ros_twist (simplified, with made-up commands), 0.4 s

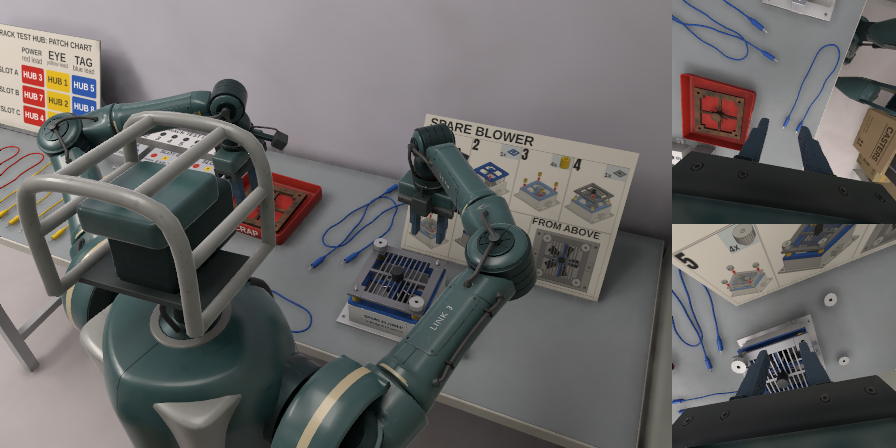R 546 -31 152, 0 1 -100, 10 -100 -1, 42. L 379 279 223, 1 0 -100, -98 -22 0, 42. Base. Camera -224 -486 968, 56 50 -66, 62 -78 -7

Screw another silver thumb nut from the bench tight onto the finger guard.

right_twist: {linear: {x: 0.083, y: -0.185, z: -0.047}, angular: {x: -0.01, y: -0.04, z: 1.65}}
right_gripper: {position: 0.042}
left_twist: {linear: {x: 0.000, y: 0.000, z: 0.000}, angular: {x: 0.00, y: 0.00, z: 0.00}}
left_gripper: {position: 0.042}
cmd_vel: {linear: {x: 0.000, y: 0.000}, angular: {z: 0.000}}
